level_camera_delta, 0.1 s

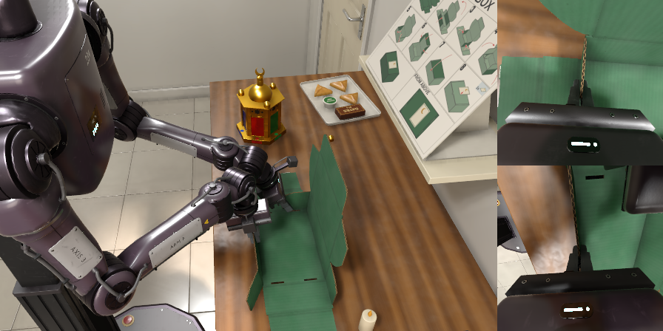R -15 889 696, 16 99 2, 98 -17 8, 3. L 83 914 827, 47 88 4, 8 0 -100, 3. Base. Camera 1796, -2 67 74, 100 4 0

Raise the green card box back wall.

R497498526500501499498 L495500525500500500502 B500500500
